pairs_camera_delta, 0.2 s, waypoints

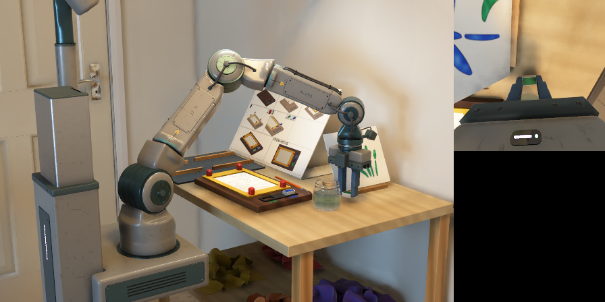R 335 109 1920, 1 97 26, 70 18 -70, 29. Base. Camera 631, -1 -97 -25

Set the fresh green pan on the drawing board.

position x=-11 y=-44 z=-13 rotation rx=-0.1 ry=-3.1 rz=-0.8 grip=-29 | base forward=+0 left=+0 turn_left=+0.0
